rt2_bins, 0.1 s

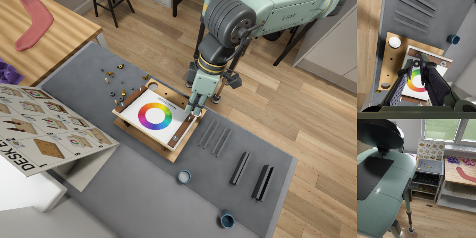R 769 169 938, 25 1 -97, 90 37 24, 16. Base. Camera 990 241 1375, -34 -18 -92, -57 82 5

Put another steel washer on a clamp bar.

0 128 128 128 128 128 128 226 128 128 128
